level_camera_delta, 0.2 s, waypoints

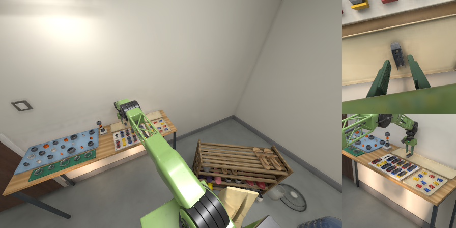R -542 896 1006, 0 100 0, -85 0 -52, 42. Base. Camera 930, 0 61 79, 100 0 0

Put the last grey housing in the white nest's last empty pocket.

R502512500 B500499500
